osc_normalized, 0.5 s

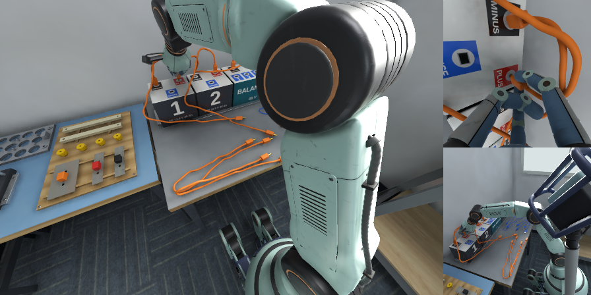R 675 105 158, 61 3 -79, 70 -48 53, 21, tips 0 29 102, 12 -3 147, -12 10 149. Base. Camera 86 180 448, 54 -24 -81, -41 -91 0

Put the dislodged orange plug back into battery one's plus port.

[-0.001, -0.001, -0.097, 0.000, 0.000, 0.000, 0.91, 0.000, 0.000, 0.000, 0.000, 0.000, 0.000, 0.000, 0.000, 0.000, 0.000, 0.000, 0.000]
